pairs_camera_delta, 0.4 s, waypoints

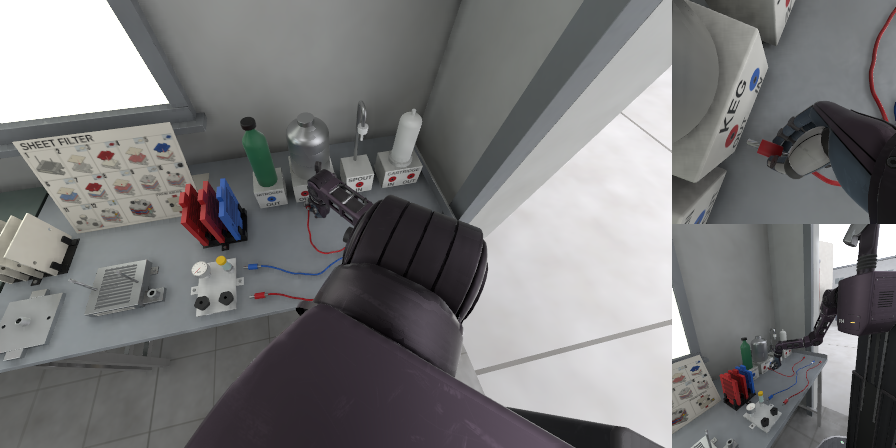R -89 -58 845, -70 14 70, 70 33 63, 11, tips 14 24 105, 19 49 105, 5 48 105, -9 36 47, -18 35 43. Base. Head -61 59. Camera 1560, 0 -52 -85

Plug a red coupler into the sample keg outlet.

position x=-4 y=-11 z=+9 rotation rx=-1.2 ry=+0.5 rz=+0.2 grip=-11 thumb thumb_x=+2 thumb_y=+15 thumb_z=-4 index index_x=-2 index_y=-10 index_z=-4 middle middle_x=+0 middle_y=-4 middle_z=-2 ring ring_x=+0 ring_y=-1 ring_z=+0 little little_x=+0 little_y=+0 little_z=+0 | base forward=+0 left=+0 turn_left=+0.0 | head pan=+0.1 tilt=+0.0
